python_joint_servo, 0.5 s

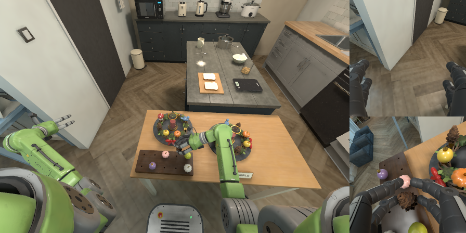R joints 0 -31 71 57 91 -116 68, 437 4 943, 0 79 -61, 91 -25 -33, 10, tips 18 -14 144, 18 12 143, -18 24 147, -18 -23 146. L joints 59 11 25 82 48 -81 86, 491 684 1029, 71 41 -57, 50 -87 0, 126, tips 18 74 147, 18 -74 147, -18 -74 147, -18 74 147. Torso joints 759. Base. Head 3 50. Camera 108 6 1601, 63 3 -77, 5 -100 0
right.servo_j([-0.002, -0.546, 1.244, 0.993, 1.591, -2.017, 1.189])
right.gripper.move(0.010)
right.move_thumb(0.018, -0.014, 0.144)
right.move_index(0.018, 0.012, 0.143)
right.move_middle(-0.018, 0.024, 0.147)
right.move_ring(-0.018, -0.023, 0.146)
left.servo_j([1.026, 0.196, 0.431, 1.427, 0.841, -1.409, 1.493])
left.gripper.move(0.126)
left.move_thumb(0.018, 0.074, 0.147)
left.move_index(0.018, -0.074, 0.147)
left.move_middle(-0.018, -0.074, 0.147)
left.move_ring(-0.018, 0.074, 0.147)
torso.move(0.759)
base.move(0.000, 0.000, 0.000)
head.move(0.050, 0.881)

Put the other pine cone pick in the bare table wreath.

right.servo_j([0.091, -0.401, 1.198, 0.941, 1.424, -1.764, 1.269])
right.gripper.move(0.009)
right.move_thumb(0.018, -0.013, 0.144)
right.move_index(0.018, 0.011, 0.142)
right.move_middle(-0.018, 0.011, 0.143)
right.move_ring(-0.018, -0.011, 0.143)
left.servo_j([1.027, 0.197, 0.431, 1.426, 0.842, -1.409, 1.492])
